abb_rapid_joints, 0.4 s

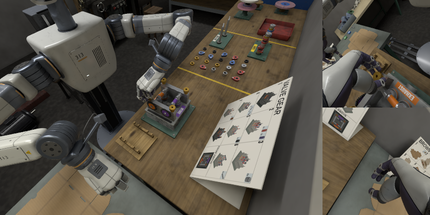R joints 105 65 -98 112 71 -67 49, 563 -284 136, 0 0 -100, 100 5 0, 24, tips 15 27 124, 23 66 126, 7 67 125, -9 40 66, -21 39 59. L joints 94 35 -81 104 121 -72 -43, 437 24 162, 0 0 -100, 35 94 -1, 18, tips 24 -31 124, 24 -65 125, 4 -64 125, -9 -42 57, -22 -41 52. Torso joints 625. Camera 766 -271 657, -40 44 -80, 80 60 -6
T_ROB_R: MoveAbsJ [104.6,64.9,-97.8,112.1,70.8,-67.0,49.0], vmax, fine, tool0;
T_ROB_R: g_MoveTo 24.3;
T_ROB_R: Set_thumb [14.9,27.2,124.0];
T_ROB_R: Set_index [23.5,66.3,125.5];
T_ROB_R: Set_middle [6.5,66.7,125.1];
T_ROB_R: Set_ring [-9.5,40.1,65.9];
T_ROB_R: Set_little [-21.1,38.6,59.3];
T_ROB_L: MoveAbsJ [93.9,35.2,-80.9,103.8,120.8,-72.1,-43.0], vmax, fine, tool0;
T_ROB_L: g_MoveTo 18.4;
T_ROB_L: Set_thumb [24.1,-30.9,123.8];
T_ROB_L: Set_index [24.4,-64.7,125.4];
T_ROB_L: Set_middle [3.8,-63.8,124.9];
T_ROB_L: Set_ring [-9.2,-41.6,56.7];
T_ROB_L: Set_little [-22.0,-41.0,52.0];
Set_torso [624.6];

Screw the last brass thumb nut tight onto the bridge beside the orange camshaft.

T_ROB_R: g_MoveTo 24.4;
T_ROB_R: Set_thumb [15.2,27.5,123.8];
T_ROB_R: Set_index [23.4,66.2,125.5];
T_ROB_R: Set_little [-21.3,39.1,58.6];
T_ROB_L: MoveAbsJ [94.0,35.3,-81.0,104.0,120.6,-71.9,-42.4], vmax, fine, tool0;
T_ROB_L: g_MoveTo 24.7;
T_ROB_L: Set_thumb [17.9,-26.9,124.8];
T_ROB_L: Set_index [24.3,-67.5,124.9];
T_ROB_L: Set_middle [5.0,-66.7,125.2];
T_ROB_L: Set_ring [-10.2,-40.6,62.7];
T_ROB_L: Set_little [-22.1,-40.9,54.0];
